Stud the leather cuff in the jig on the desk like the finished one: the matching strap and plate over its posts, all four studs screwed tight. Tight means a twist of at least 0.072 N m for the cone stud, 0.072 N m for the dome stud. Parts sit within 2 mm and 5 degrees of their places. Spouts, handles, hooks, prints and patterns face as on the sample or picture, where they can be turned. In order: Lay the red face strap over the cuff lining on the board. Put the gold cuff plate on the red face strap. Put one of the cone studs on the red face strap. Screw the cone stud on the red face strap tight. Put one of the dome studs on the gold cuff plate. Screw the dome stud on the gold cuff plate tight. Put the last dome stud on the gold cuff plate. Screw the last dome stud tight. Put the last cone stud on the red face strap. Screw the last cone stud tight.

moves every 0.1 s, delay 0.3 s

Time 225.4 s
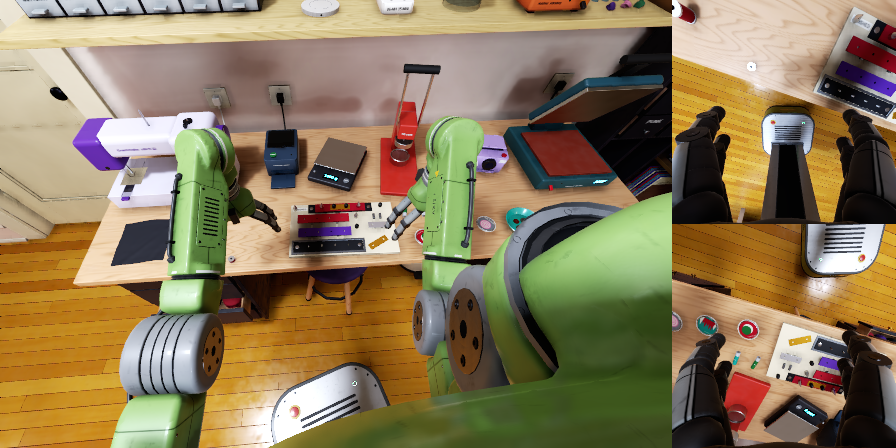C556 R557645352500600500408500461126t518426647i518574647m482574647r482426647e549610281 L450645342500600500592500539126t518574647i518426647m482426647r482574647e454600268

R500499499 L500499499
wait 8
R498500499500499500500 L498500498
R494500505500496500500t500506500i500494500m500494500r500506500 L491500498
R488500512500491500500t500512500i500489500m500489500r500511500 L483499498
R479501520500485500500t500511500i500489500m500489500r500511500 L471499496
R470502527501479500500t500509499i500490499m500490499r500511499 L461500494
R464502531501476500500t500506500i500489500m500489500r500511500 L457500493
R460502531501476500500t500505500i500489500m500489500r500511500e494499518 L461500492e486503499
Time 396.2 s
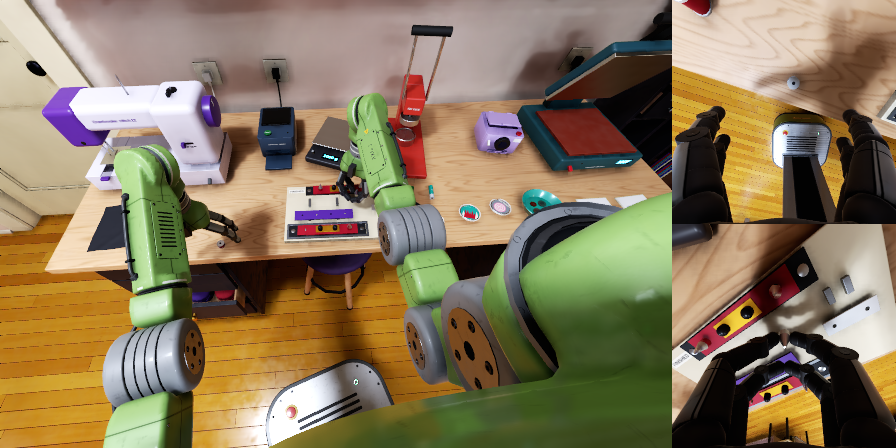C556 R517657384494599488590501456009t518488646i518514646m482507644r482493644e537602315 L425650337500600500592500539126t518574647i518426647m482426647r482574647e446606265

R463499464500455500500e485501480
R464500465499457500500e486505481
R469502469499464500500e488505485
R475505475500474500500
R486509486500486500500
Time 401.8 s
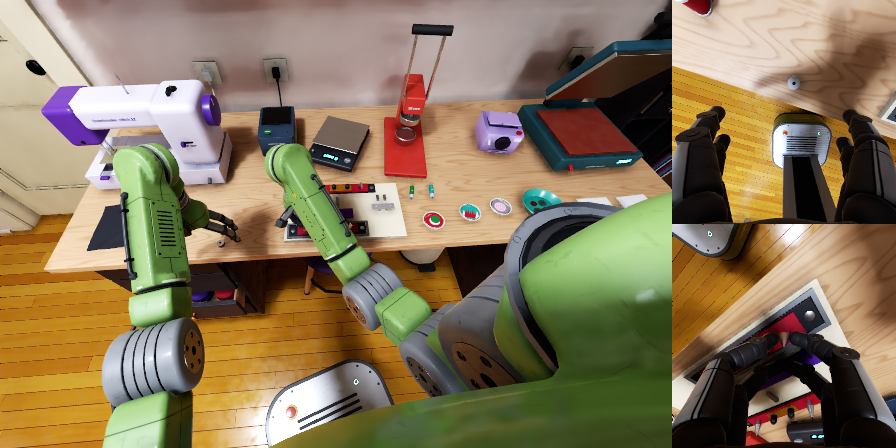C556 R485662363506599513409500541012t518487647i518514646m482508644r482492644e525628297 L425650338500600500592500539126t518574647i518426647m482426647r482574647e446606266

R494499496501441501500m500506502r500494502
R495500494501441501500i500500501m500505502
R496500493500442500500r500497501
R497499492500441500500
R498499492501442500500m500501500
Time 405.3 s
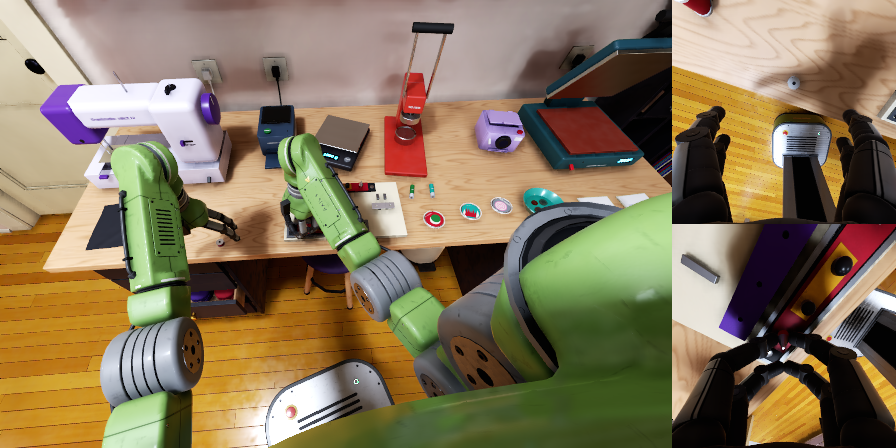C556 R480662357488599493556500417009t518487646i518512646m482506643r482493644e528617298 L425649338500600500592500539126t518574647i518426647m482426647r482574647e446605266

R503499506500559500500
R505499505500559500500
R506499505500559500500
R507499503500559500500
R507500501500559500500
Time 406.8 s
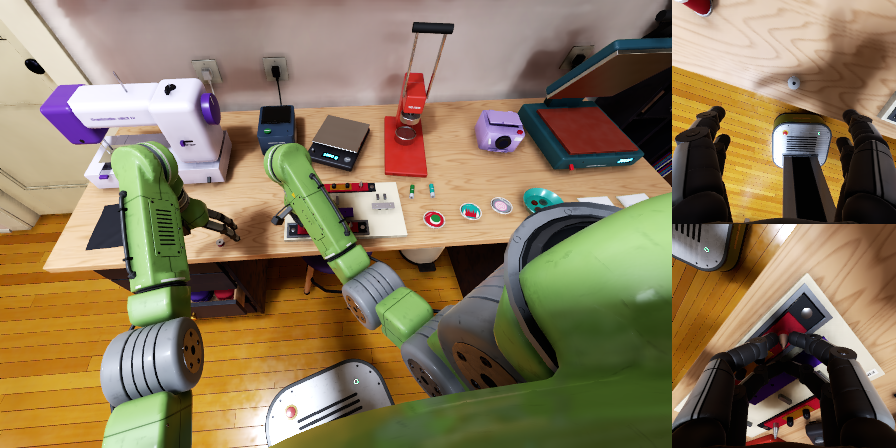C556 R486663363509599511423500564009t518487646i518512646m482506643r482493644e524627298 L425649337500600500592500539126t518574647i518426647m482426647r482574647e446605266

R497495501500467500500t500499500i500501500m500501500r500499500
R494495501500450500500i500501500m500501500r500499500e505496497
R493497500500442500500t500498500i500502500m500502500r500498500
R493499499500441500500t500497500i500504500m500506501r500496501
R494500497500441500500m500508502r500494502
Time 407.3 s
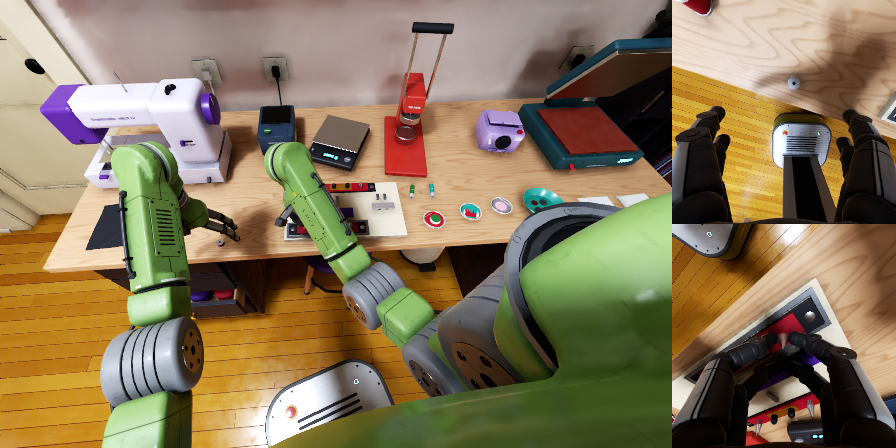C556 R486661363506599513409500542011t518486647i518513647m482506644r482492644e525627297 L425649337500600500592500539126t518574647i518426647m482426647r482574647e446605266

R493499496500442500500m500507502r500493502
R494500495500441500500m500505502
R496499494500441500500m500503501
R498499492501441500500r500498501
R499499491501441500500
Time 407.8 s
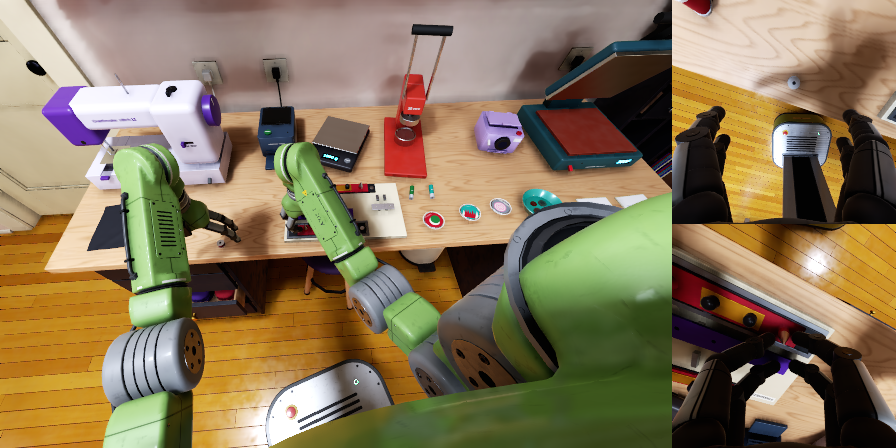C556 R481662363492599511421500438018t518483647i518517647m482514645r482486645e528626296 L425650338500600500592500539126t518574647i518426647m482426647r482574647e446606266

R501499492500442500500m500501500
R502500492500441500500
R503500492500441500500
R505499493500441500500
R507499494500441500500
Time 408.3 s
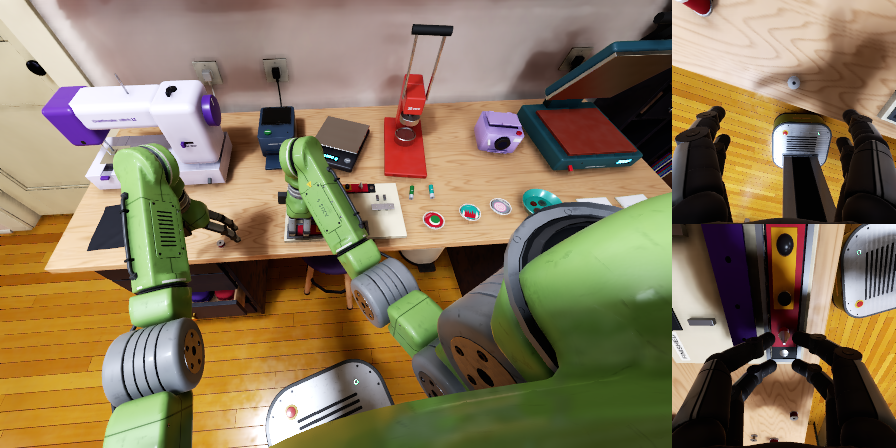C556 R480662359487599497520500402018t518483646i518517647m482517646r482483647e528620297 L425650338500600500592500539126t518574647i518426647m482426647r482574647e446606266

R508499496500441500500
R508500498500441500500
R508501499501443500500
R506503499500452500500
R504504500500465500500
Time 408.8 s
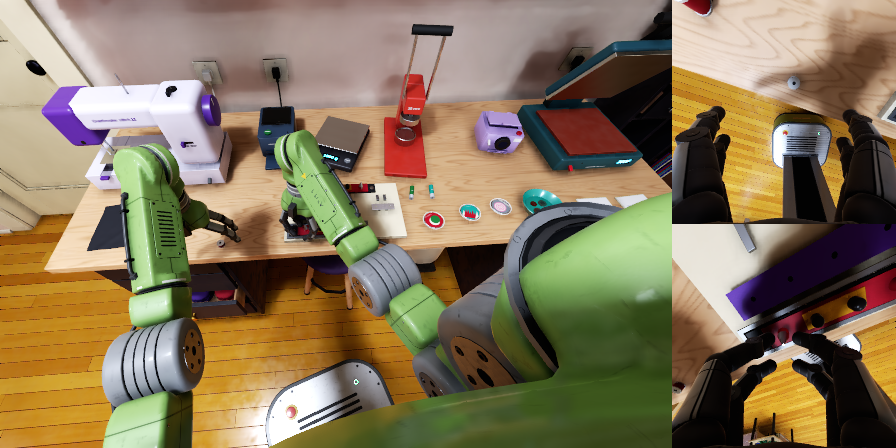C556 R483662355497599486597500475018t518483646i518517647m482517646r482483647e526611299 L425650338500600500592500539126t518574647i518426647m482426647r482574647e446606266

R503502501500481500500
hold
Re501495500
hold
hold
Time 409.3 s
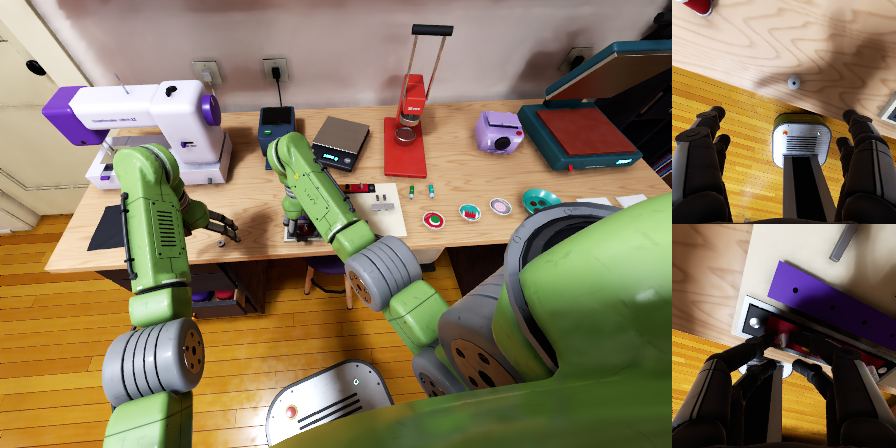C556 R486664356507599488587500549018t518483646i518517647m482517646r482483647e525605300 L425650338500600500592500539126t518574647i518426647m482426647r482574647e446606266

Rt500503500i500497500m500498500r500503500
R500500498500502501500t500505500i500495500m500495500r500505500
R500500498500505501500r500505500
R499499498500511500500t501500500i500499500m500499500r500501500
R497499498500525500500t500503498i500495498m500496498r500505498
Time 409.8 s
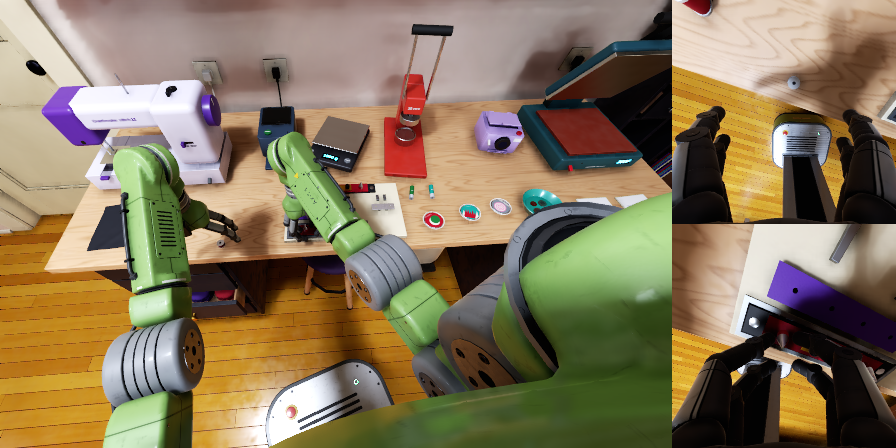C556 R486664356507599488587500549017t518484646i518517647m482517646r482483647e525605300 L425650338500600500592500539126t518574647i518426647m482426647r482574647e446606266

R495500498500539500500t500507497i500490496m500492496r500509496
R494500499500550500500i500489495m500491496r500510495
R493499500500556500500t500507498i500489496m500493498r500508497
R493499502500559500500i500489496
R494499503500559500500t500507497m500496499
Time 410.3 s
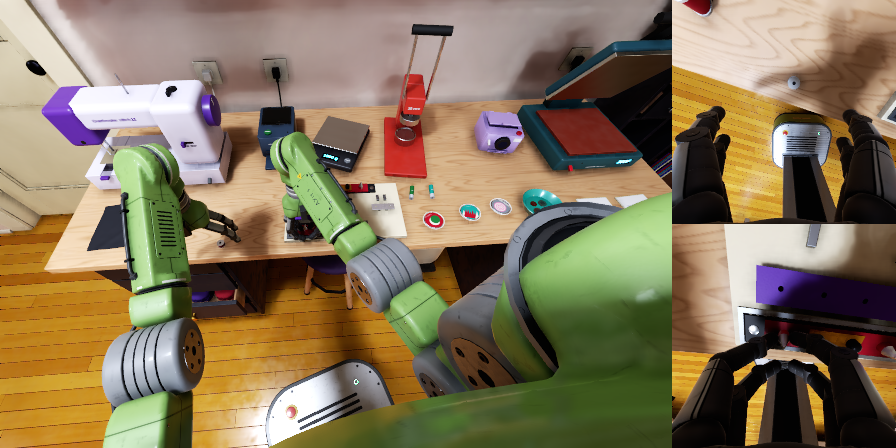C556 R484664355502599486599500514010t518487646i518513646m482510645r482491645e526608299 L425650338500600500592500539126t518574647i518426647m482426647r482574647e446606266

R495499505500559500500
R496499506500559500500e503514496
R498499506500559500500e502512496 Le500500501
R500499506500559500500
R501499507500559500500
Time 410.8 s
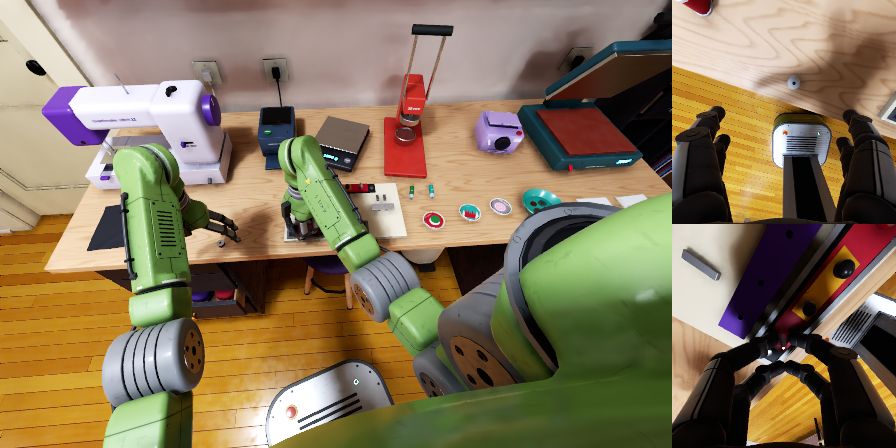C556 R480664357489599492559500419009t518488646i518513646m482507644r482494644e528618298 L425650337500600500592500539126t518574647i518426647m482426647r482574647e446606266

R502499507500559501500
R504499506500559501500
R506499504500559500500
R507499503499560500500
R507499502499560500500
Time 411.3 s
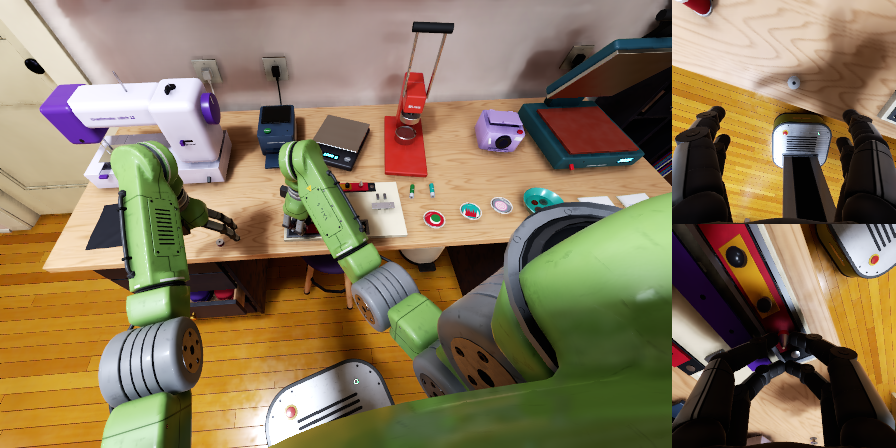C556 R480662362487599507453500412009t518487646i518513646m482507644r482494644e528623296 L425648338500600500592500539126t518574647i518426647m482426647r482574647e446604266

R508499500500559500500
R508499498500558500500
R507500497500553500500
R506499497500546500500
R504499497500528500500
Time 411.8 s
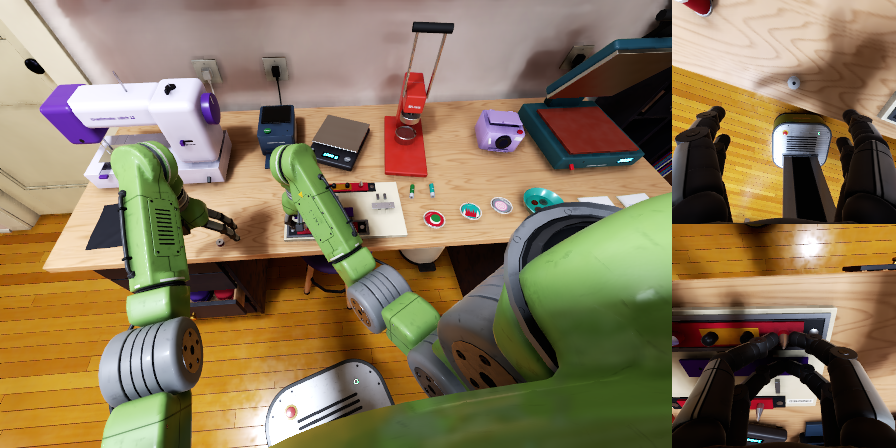C556 R484662363502599514401500514009t518488646i518513646m482507644r482494644e526626296 L425648338500600500592500539126t518574647i518426647m482426647r482574647e446604266

hold
hold
hold
R500498500500494500500t500504499i499494498m500498499r500502499
R499496501500485500500t500501500i500499500m500499500r500501500
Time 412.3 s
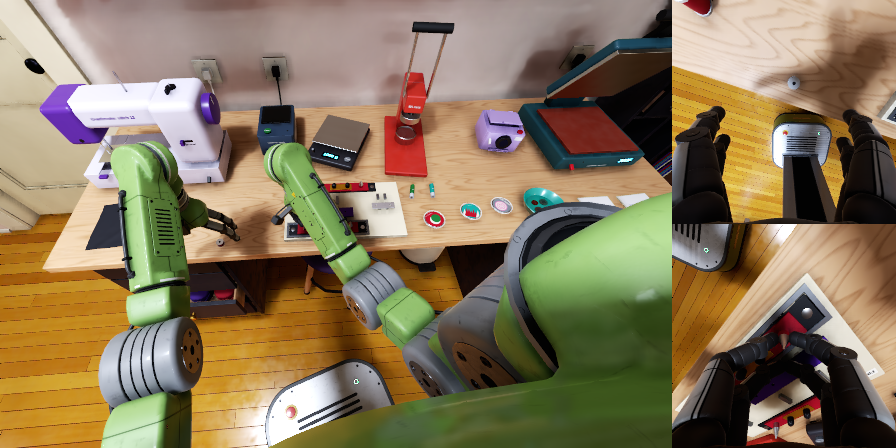C556 R487662363509599511423500564009t518488646i518513646m482507644r482494644e525626297 L425648337500600500592500539126t518574647i518426647m482426647r482574647e446604266

R496495501500467500500t500499500i500501500m500501500r500499500e503496499
R494495501500450500500t500498500i500502500m500502500r500498500e504495497
R493496500500443500500t500497500i500503500m500503500r500497500
R493499499500442500500t500497500i500503500m500505501r500494501
R493500498500441500500m500506502r500492502
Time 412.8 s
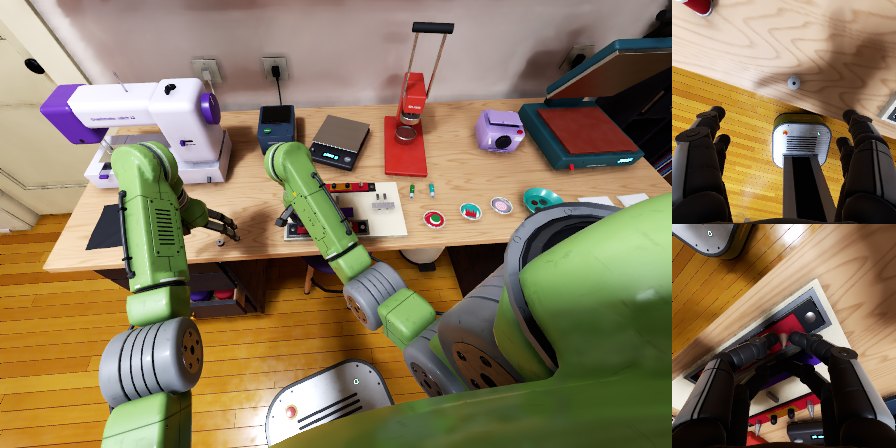C556 R485662363506599513409500542011t518487646i518514647m482508644r482494644e525626297 L425649337500600500592500539126t518574647i518426647m482426647r482574647e446605266

R494500496500441500500m500506502r500493502
R495499494500442501500t500499500i500501500r500495501
R496499493501441501500m500503501
R497499492501441500500
R499499492500441500500r500499500
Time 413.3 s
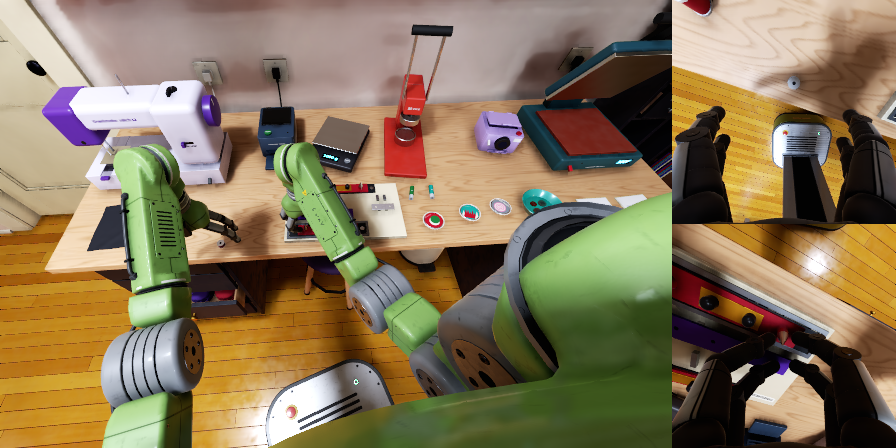C556 R481662362490599510429500430017t518483646i518517646m482515646r482485646e528625296 L425650338500600500592500539126t518574647i518426647m482426647r482574647e446605266

R501499492500441500500
R502499492501442500500
R504499492501441500500
R505499493500441500500
R506499495500441500500
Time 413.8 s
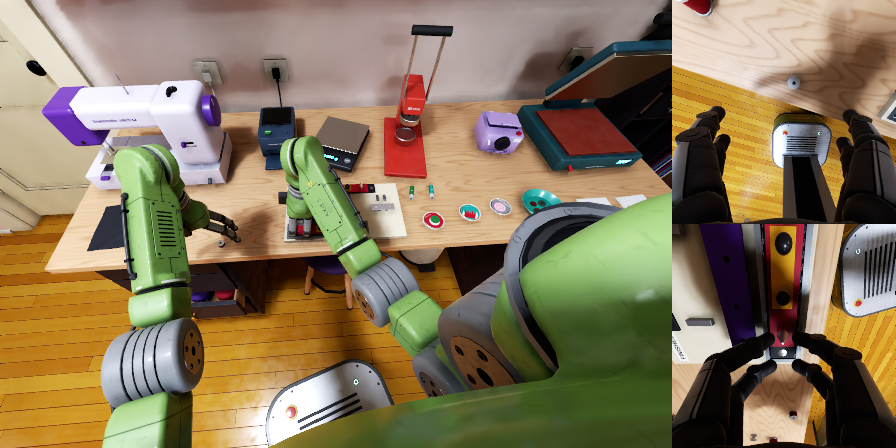C556 R480662359486599497521500402019t518483646i518517647m482517647r482483646e528620297 L425650338500600500592500539126t518574647i518426647m482426647r482574647e446605266

R507499496500441500500
R508501497501441500500
R508502499501443500500
R507503500500451500500
R505503500500462500500
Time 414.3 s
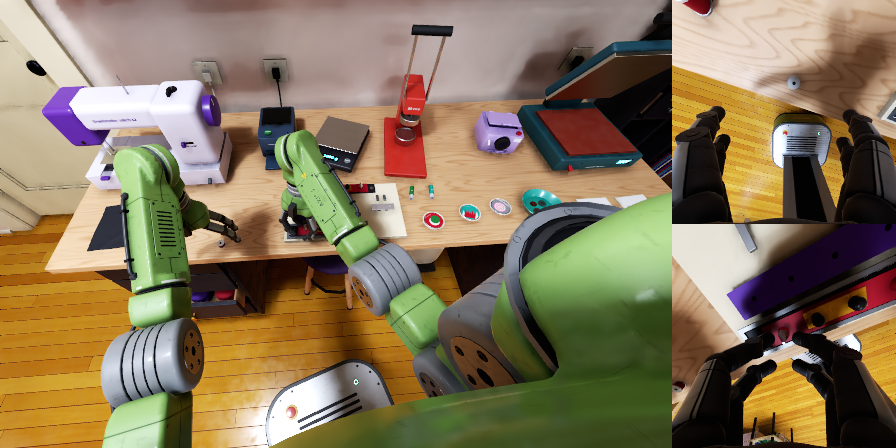C556 R483662355496599486597500475019t518483646i518517647m482517647r482483646e526610299 L425650338500600500592500539126t518574647i518426647m482426647r482574647e446605266

R503502500500479500500
R501501500500493500500
Re500494500
hold
hold
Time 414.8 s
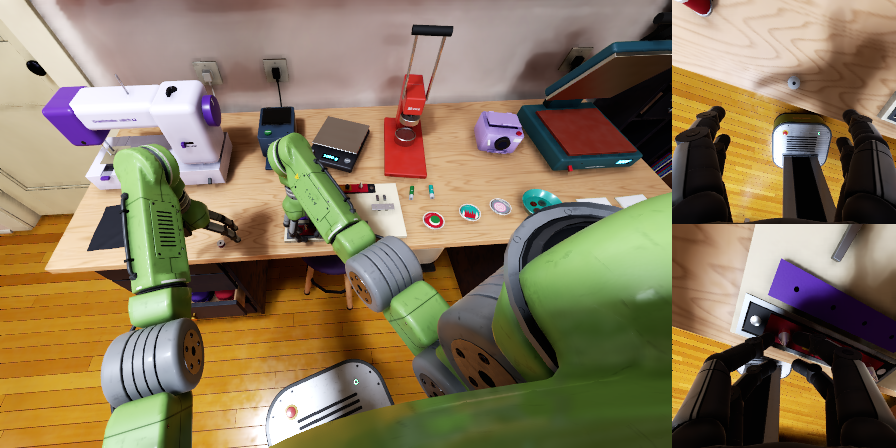C556 R486664355507599488586500551019t518483646i518517647m482517647r482483646e525605299 L425650338500600500592500539126t518574647i518426647m482426647r482574647e446605266

R501499499500501500500t500502500i500497500m500497500r500502500
R501499499500503500500t500504500i500495500m500495500r500504500
R500499498500506500500t500504500m500495500
R499500498500510500500t500504500i500496500r500504500
R497500498500524500500t500502499i500496498m500496498r500503499
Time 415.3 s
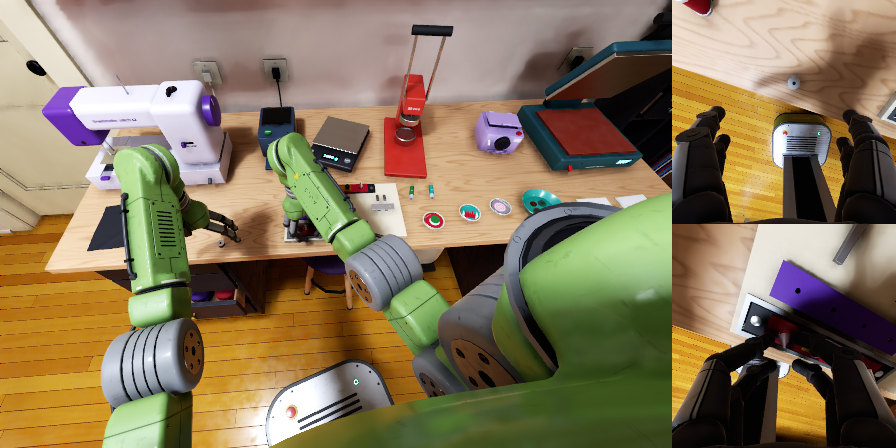C556 R486664356507599488586500551016t518484646i518516647m482516647r482484646e525604299 L425650338500600500592500539126t518574647i518426647m482426647r482574647e446605266

R495499498500539500500t500504498i500491496m500492496r500507497
R494500499500550500500t500506497i500488495m500490495r500508496
R493499500500556500500i500489496
R493499501500559500500t500507497i500489496m500495498r500505498
R494499503500560500500
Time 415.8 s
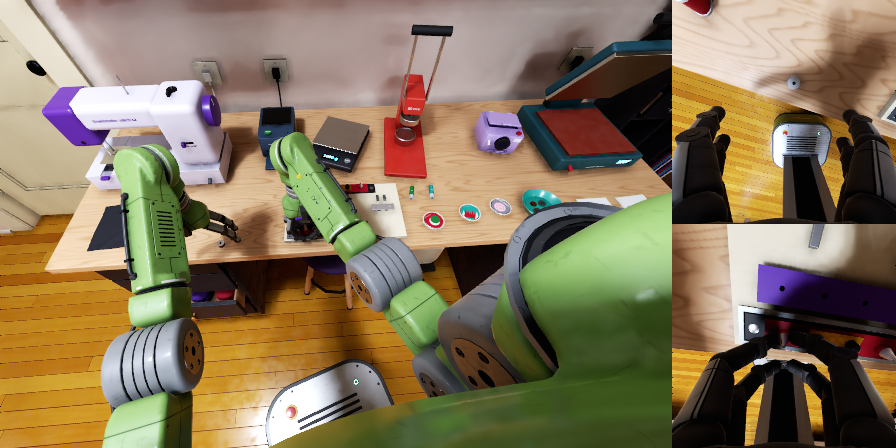C556 R484664355502599486599500517011t518487646i518513646m482509645r482489645e526607299 L425650338500600500592500539126t518574647i518426647m482426647r482574647e446605266

R495499504500559500500e504515496
R496499506500559500500
R498499507500559500500
R500499507500559500500
R501499506500559500500
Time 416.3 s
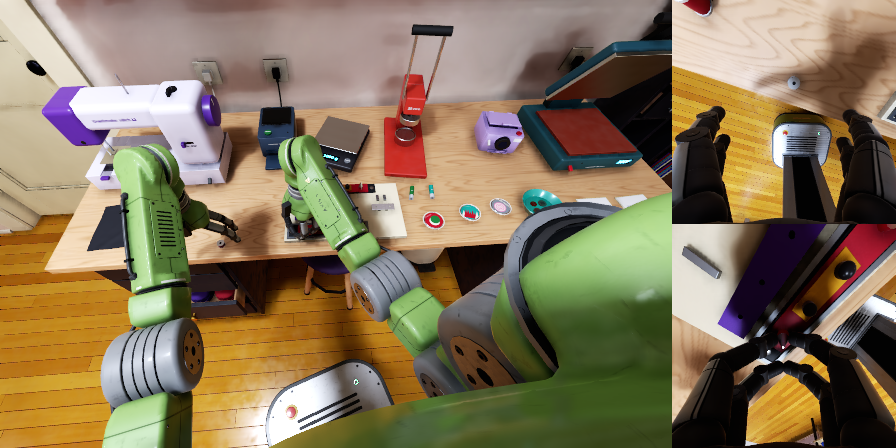C556 R480664357489599492561500420009t518487646i518512646m482505643r482492644e528616298 L425650337500600500592500539126t518574647i518426647m482426647r482574647e446605266

R502499506500560500500
R504499506500559500500
R506499505500559500500
R507499503500559500500
R507499502500559500500
